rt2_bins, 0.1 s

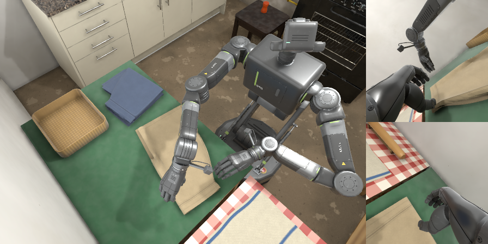R 719 21 889, -7 -1 -100, 97 23 -7, 49, tips 15 15 124, 21 79 126, 4 79 125, -12 80 122, -27 82 109. L 522 85 870, 67 -23 -71, -66 24 -71, 49, tips 15 -14 124, 21 -78 125, 4 -79 125, -13 -80 122, -28 -81 110. Base. Camera 908 250 1871, -37 -38 -85, -71 71 0

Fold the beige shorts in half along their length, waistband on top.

0 128 127 128 128 128 128 123 128 128 128 128 128 128 128 128 128 128 128 128 128 128 128 128 127 128 128 128 128 123 128 128 128 128 128 128 128 128 128 128 128 128 128 128 128 132 122 135
